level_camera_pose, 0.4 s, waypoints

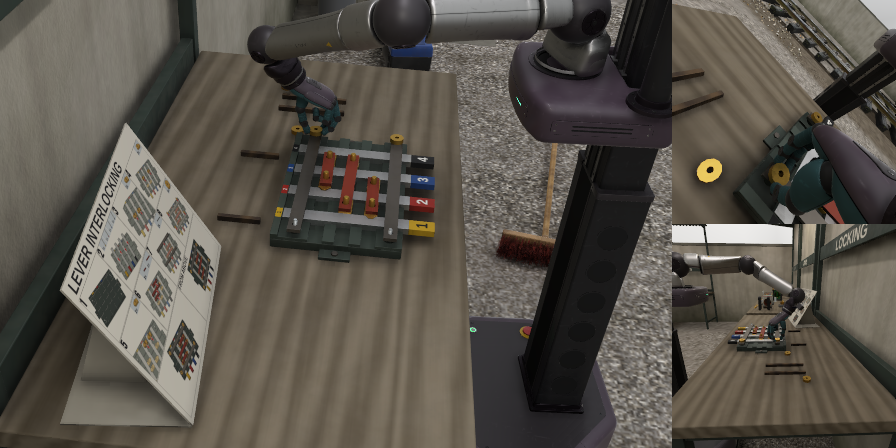R 1 890 1532, -1 100 1, 98 1 18, 21, tips 14 28 124, 24 64 126, 6 65 125, -9 40 61, -21 39 55. Base. Camera 951, 3 60 80, 100 -5 0
R500722633499600501598501518021t500500500i500500500m500500500r500500500l500500500 B500500500

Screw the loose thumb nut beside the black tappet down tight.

R500722633499600500566501425006t504523492i498485495m500491497r499501497l500501497
